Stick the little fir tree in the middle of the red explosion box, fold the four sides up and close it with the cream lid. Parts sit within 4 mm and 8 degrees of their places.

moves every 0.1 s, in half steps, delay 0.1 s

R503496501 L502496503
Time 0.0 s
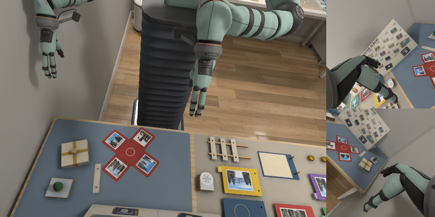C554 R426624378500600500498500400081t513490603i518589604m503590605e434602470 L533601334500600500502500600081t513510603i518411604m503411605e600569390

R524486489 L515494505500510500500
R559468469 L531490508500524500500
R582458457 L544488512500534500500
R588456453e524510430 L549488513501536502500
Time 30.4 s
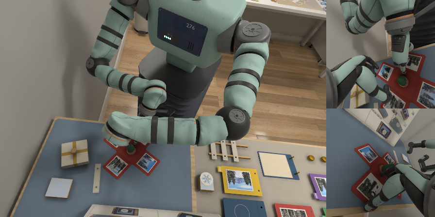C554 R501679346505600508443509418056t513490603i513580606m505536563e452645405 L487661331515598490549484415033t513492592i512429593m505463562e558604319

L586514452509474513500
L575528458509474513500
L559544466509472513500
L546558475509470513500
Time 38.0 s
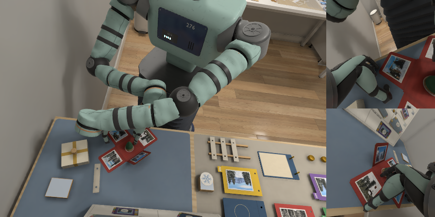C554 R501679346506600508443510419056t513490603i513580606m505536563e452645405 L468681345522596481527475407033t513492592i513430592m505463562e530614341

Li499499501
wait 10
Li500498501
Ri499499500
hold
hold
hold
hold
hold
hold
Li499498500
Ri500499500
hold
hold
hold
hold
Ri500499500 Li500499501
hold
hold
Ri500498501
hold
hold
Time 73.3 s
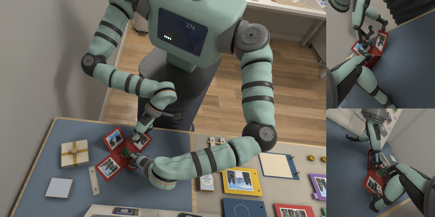C554 R500673340495600495428493431033t512508592i513571593m505536562e452632392 L506681311507600493570491429081t513531589i518390590m503390591e584617318

R476472480t501502500
R473472475t501501500
R467476469
R462482466 L501500502499500498500
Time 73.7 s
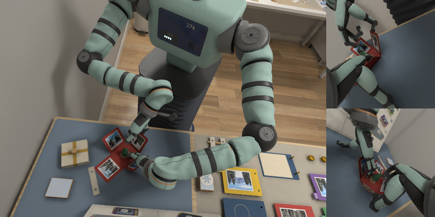C554 R495666335495600495428493431032t512509592i513571593m505536562e449627391 L506681311507600493570491429081t513531589i518390590m503390591e584617318

R459492465 Lm501501501
R460502467
R465506471
R471506476
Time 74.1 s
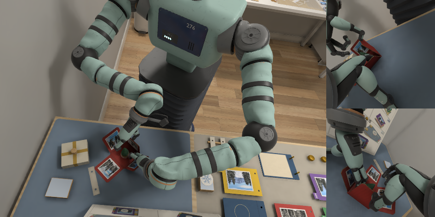C554 R487665327495600496428493431032t513509592i513571593m505536562e446624391 L506682311507600493570491429081t513531589i518390590m504389590e584617318

R484504487t500499500
R493496497
R497480499500496500500 Lm500502502
R493468497502490499500
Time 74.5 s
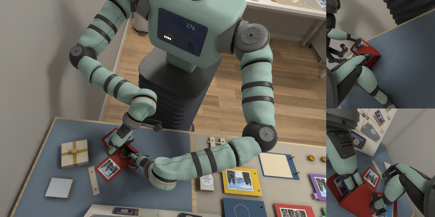C554 R483666324495600495428493430033t513508592i513571593m505536562e445623391 L506682311507600494570491429081t513531589i517391590m504389590e584617318

R486476490505480497500
R477490484507472495500
R475498481508468494500
R472502481508468494500 L499500503
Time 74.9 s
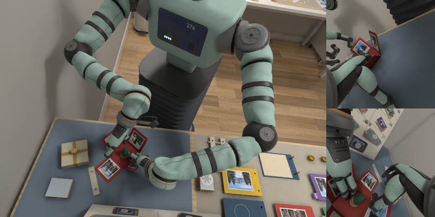C554 R480662321498600499441498419033t513508592i513571593m505536562e439619393 L506682311507600493570491429081t513531589i518390590m504389591e584617318

R469508480508468494500 Lm500502502
R465516478508466494500
R456530475507466495500
R452540473507468495500
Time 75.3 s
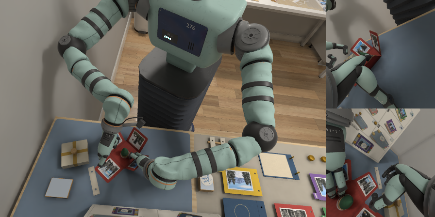C554 R473666315501600506464506407033t513508592i513571593m505536562e435618395 L506681311506600494570491429081t513531589i518390590m504389591e584617318

R458548478507474495500 Lm500502501
R470550484505482497500
R484530494501490497500
R496508501
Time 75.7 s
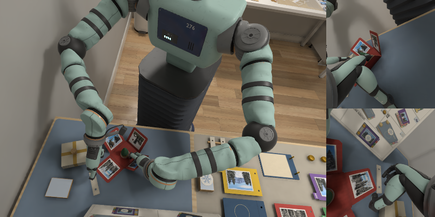C554 R464676311502599511481511403033t513508592i513571593m505536562e436620396 L506682311506600494570491429081t513531589i518390590m504389591e584617318

Lm499502501
hold
R501498502502500499500
R507502500508494490500
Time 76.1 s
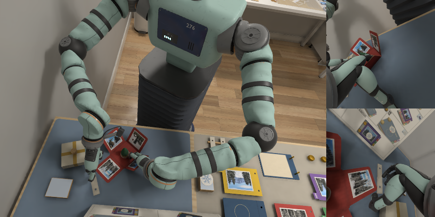C554 R464677311502599510481511402033t513508592i513571593m505536562e436620396 L506682311507600493570491429081t513531589i518390590m503390591e584617318

R514506495515490480500
R515508494516488477500
R512508496514488481500
R506512498509494489500 Lm500501502
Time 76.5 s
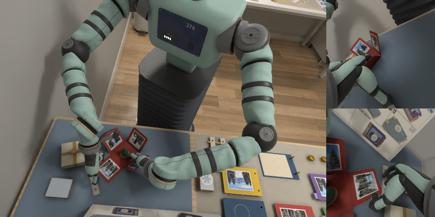C554 R467679310515597521491523403033t513508592i513571593m505536562e439620394 L506682311507600493570491429081t513531589i518390590m503390590e584617318

R501518502
R499512503
hold
Ri499501500
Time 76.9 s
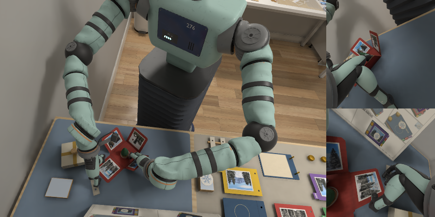C554 R468681309518596524493525403033t513508592i513570592m505536562e442621392 L506681311506600493570491429081t513531589i518390590m503389591e584617318

hold
R501502504i499501501
R505500511 Lm500502501
R509498516
R507500514
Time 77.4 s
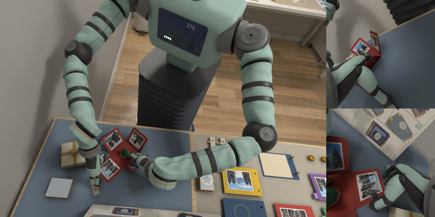C554 R469681311517596524493525403033t513508592i512571592m505536562e441622393 L506682311506600494570491429081t513531589i518390590m504389591e584617318

R504500509
R503496508e499494498
R504492509i500499501e496492498
R506484508
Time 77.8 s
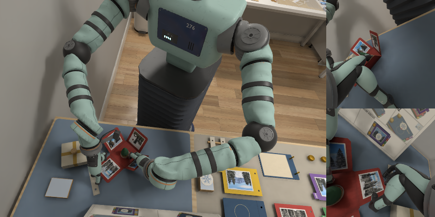C554 R469681312517596524493525404034t513508592i512573593m505536562e440621393 L506682311506600494570491429081t513531589i518390590m504389591e584617318

R505476507i501497500 Lm498502501
R507470510496500505500i501496500
R510470515491500511500
R514470517487500514500i501496499
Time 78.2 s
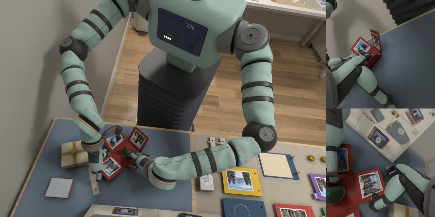C554 R471675313513597521492522403033t513508592i512571593m505536562e436618395 L506682311507600493570491429081t513531589i518390590m504389590e584617318

R515470519489500515500
R515472519489500515500i500500499
R519474521489500515500i500501500 Lm499502502
R521474524
